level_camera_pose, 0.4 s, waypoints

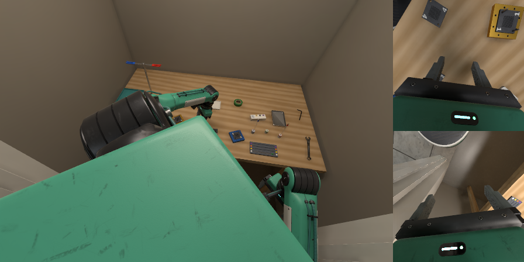R 288 666 158, 0 100 0, -48 0 88, 110. L 21 805 657, -25 96 -10, -36 0 93, 60. Camera 1683, 0 81 58, 100 0 0
R572667290500600500452500588110 L505701414475596490464500593060

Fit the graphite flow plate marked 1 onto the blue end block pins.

L466705427477596488455501589060
